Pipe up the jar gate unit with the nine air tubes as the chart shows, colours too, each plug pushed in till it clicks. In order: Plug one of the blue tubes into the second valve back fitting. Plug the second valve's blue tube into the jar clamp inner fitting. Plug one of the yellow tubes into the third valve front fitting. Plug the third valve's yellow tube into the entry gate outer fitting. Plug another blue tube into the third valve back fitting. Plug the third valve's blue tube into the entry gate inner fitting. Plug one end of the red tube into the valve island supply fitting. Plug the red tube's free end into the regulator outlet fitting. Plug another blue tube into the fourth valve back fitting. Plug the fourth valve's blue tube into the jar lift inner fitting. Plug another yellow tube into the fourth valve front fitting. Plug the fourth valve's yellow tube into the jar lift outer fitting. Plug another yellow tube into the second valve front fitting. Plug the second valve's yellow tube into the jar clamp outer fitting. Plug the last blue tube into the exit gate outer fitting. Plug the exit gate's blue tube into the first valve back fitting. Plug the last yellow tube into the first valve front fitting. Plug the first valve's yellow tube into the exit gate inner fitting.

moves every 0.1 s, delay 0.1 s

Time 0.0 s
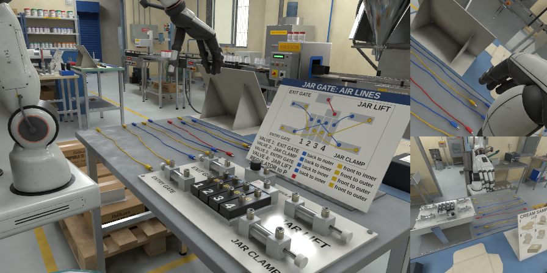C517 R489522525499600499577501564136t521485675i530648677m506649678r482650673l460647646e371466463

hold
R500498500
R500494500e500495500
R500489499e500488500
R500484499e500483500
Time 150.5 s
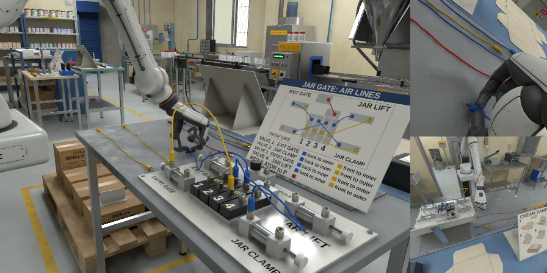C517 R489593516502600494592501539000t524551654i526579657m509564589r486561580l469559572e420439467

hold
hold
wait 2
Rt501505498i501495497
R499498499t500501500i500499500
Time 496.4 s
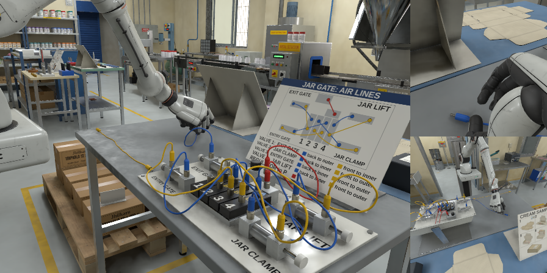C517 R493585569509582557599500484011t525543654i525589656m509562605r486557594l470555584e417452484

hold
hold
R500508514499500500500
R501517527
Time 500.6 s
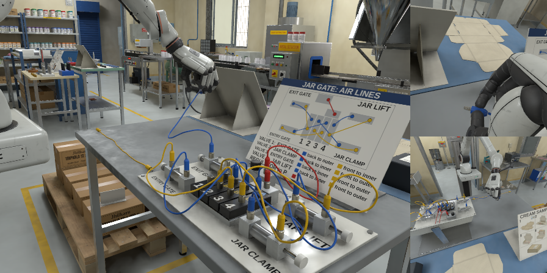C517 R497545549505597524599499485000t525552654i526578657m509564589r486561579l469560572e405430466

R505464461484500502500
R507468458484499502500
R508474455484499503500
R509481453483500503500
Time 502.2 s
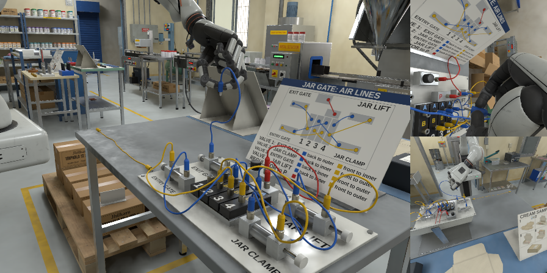C517 R510530462491578438599500486000t525552654i526578657m509564589r486561579l469560572e409425451

R505544470488500501500
R504549476488499501500
R503553482489499501500
R502548486492499500500
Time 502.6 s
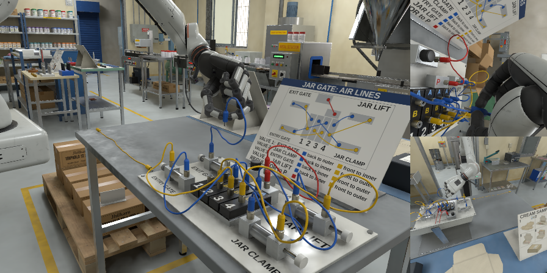C517 R513547448488565425599501485000t525552654i526578657m509564589r486561579l469560572e421434455

R501540489495499499500
R500525492497499499500
R499510497
hold
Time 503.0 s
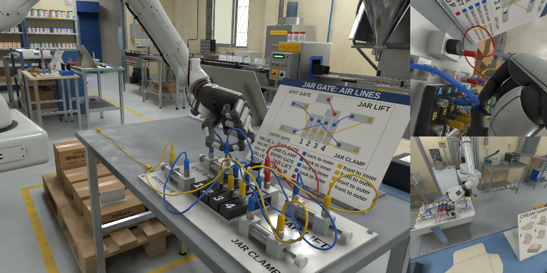C517 R514564442488557419599501486000t525552654i526578657m509564589r486561579l469560572e430444460

R499500500501500500500t502519490i504482489
Rt502514493i503486492m500501498r499502498l500501499
Rt501510495i502490495
Rm500500499r500501499
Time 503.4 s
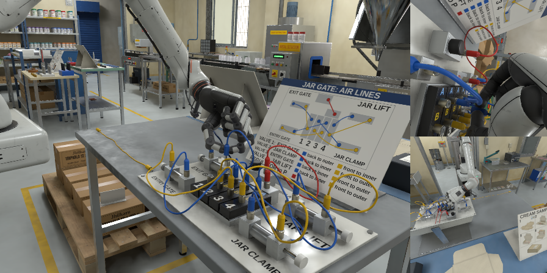C517 R514565442488558419599500486000t525552654i526578657m509565587r486562578l468561571e430444460

Rm500499501l501499501
R499499500
Rr499499501
R499499500
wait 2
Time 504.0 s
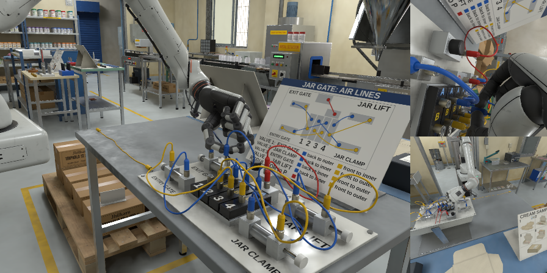C517 R513565443488558419599500486000t525551654i526578657m509564588r485561579l469560572e430444461

R499508500497500497500
R499517500494500495500
R498518500495500497500t501511494i502489494m500500501
R499511500t501515493i503485492
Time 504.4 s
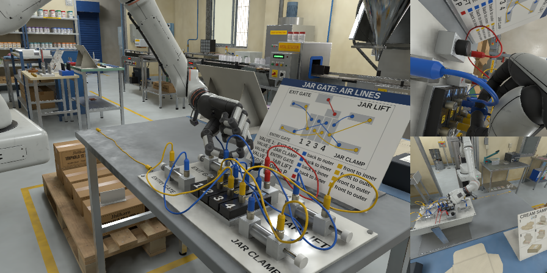C517 R513569443490554416599496486000t525551654i526578657m509564588r485561579l468560572e432448463

R499505500t502517492i504483491
Rt501513494i502487493m500500499r500501499
hold
R499499499t501512495i502489494m499500500
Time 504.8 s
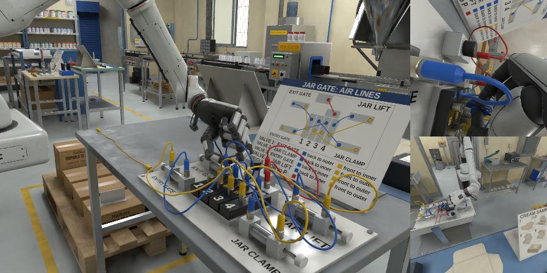C517 R513571443491553416599495486000t525551655i526578657m509564588r485561579l469560572e434451465

Rm500500501
hold
hold
R499500498
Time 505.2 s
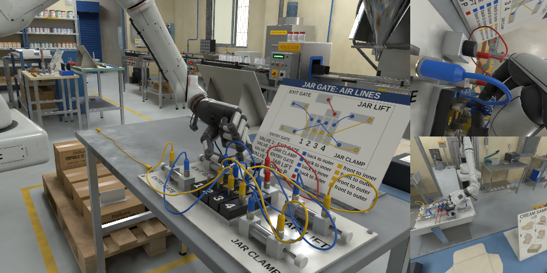C517 R513571443491553416599495486000t524551655i526578657m509564589r485562579l469560572e434451465

R499501498
R500502499
R500503500
R499503500
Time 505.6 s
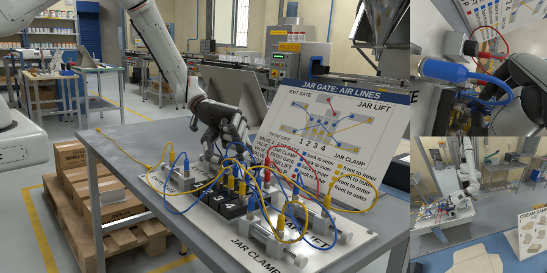C517 R514572442491553416599495486000t524551655i526578657m509564589r485562579l469560572e434452465

R499501500500500499500
Rt502514493i503486492r500500501
Rt502516492i503484491
Rt503519491i504482490
R499500499t503522488i504479487
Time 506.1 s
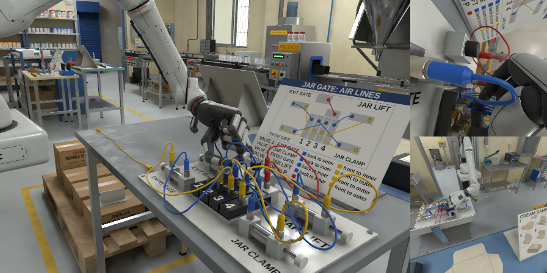C517 R514573442491553416599495486000t524551655i526578657m509564589r486561579l469560572e434452465

R498503499t504524487i505477486
R498506499i505477485
R497508500
R497509500t504524487
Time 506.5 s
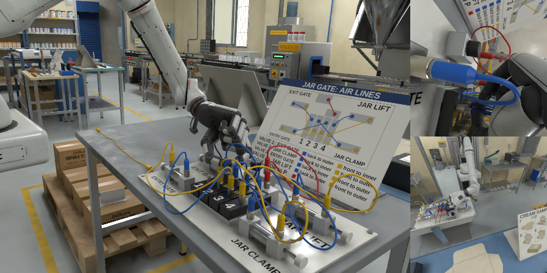C517 R513574442491553416599495486000t524552655i526578657m509564589r486561580l469560572e435453465

R496511500
R496512499
hold
hold
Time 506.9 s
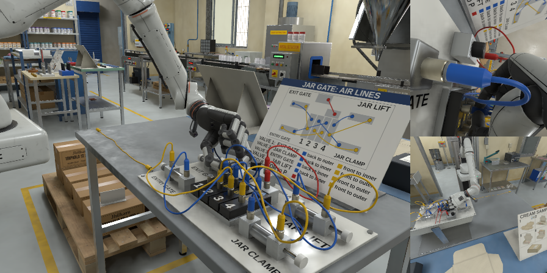C517 R513576442492553416599494486000t523552655i526579657m509564589r486561580l469560572e436455466

hold
R497505499t504521489i504479487m500499501r500499501l501499501
R498503499t503510494i502491493m500498507r500500504l502497504
R498502500500500500500t501496499i499506498m499501510r500495508l501498506
R498501500t501491500i498511499m499499513r500498507l501498507
